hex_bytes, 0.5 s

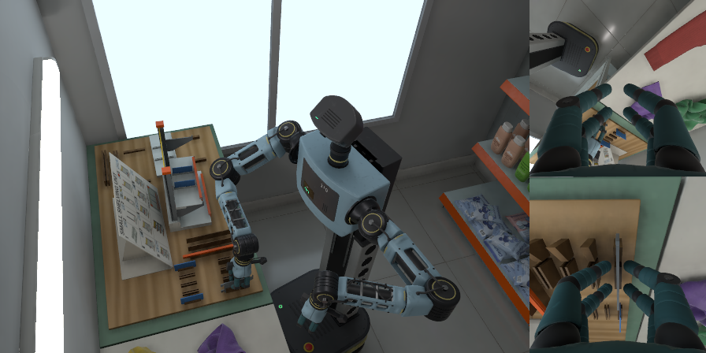R -67 1545 923, -15 99 -4, 28 0 -96, 15, tips 18 -16 131, 19 16 131, -19 16 131, -19 -16 131. L 163 1361 682, -11 99 6, -48 0 -88, 15, tips 19 15 131, 19 -16 131, -19 -15 131, -19 16 131. Base. Camera 1611, 2 73 68, 100 -2 0

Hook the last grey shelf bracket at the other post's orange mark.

7FF807806800800800FFF8008628008007C38008007B7800800849800800800800800800800DE4800800800800800800800800800800800800800800800
